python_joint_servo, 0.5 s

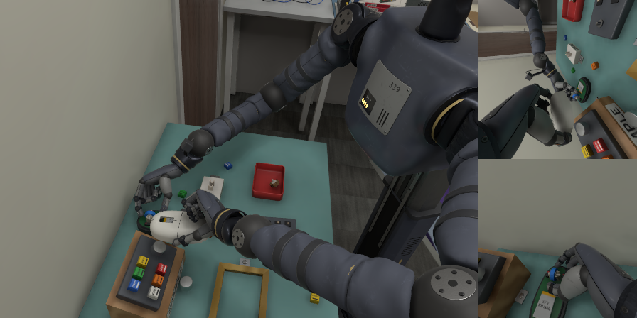R joints 25 26 -41 88 23 -33 78, 623 -75 40, 25 73 -64, 94 -33 0, 21, tips 16 22 125, 16 71 125, 6 44 64, -10 42 57, -22 41 52. L joints 92 45 -120 107 56 -1 -39, 558 66 153, 75 -27 -60, 33 94 0, 45, tips 16 -4 125, 15 -85 125, 6 -45 62, -10 -43 56, -22 -42 51. Torso joints 816. Camera 604 555 797, -23 -70 -68, -97 25 6
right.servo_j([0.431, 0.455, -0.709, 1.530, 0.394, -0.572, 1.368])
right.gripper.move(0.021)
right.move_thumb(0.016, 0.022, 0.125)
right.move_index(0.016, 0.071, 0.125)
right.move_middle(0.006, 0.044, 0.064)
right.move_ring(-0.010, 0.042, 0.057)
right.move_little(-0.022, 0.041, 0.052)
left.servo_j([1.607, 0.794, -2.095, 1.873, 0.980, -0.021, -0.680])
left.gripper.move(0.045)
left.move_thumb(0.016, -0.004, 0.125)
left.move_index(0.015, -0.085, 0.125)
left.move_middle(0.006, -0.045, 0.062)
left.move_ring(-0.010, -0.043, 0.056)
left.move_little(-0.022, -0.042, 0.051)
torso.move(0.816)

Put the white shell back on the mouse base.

right.servo_j([0.443, 0.479, -0.702, 1.586, 0.408, -0.621, 1.381])
right.gripper.move(0.022)
right.move_index(0.015, 0.072, 0.125)
right.move_middle(0.007, 0.044, 0.073)
right.move_ring(-0.010, 0.041, 0.063)
right.move_little(-0.021, 0.039, 0.059)
left.servo_j([1.535, 0.765, -2.017, 1.848, 0.960, -0.065, -0.682])
left.gripper.move(0.030)
left.move_thumb(0.017, -0.020, 0.125)
left.move_index(0.016, -0.069, 0.124)
left.move_ring(-0.010, -0.044, 0.055)
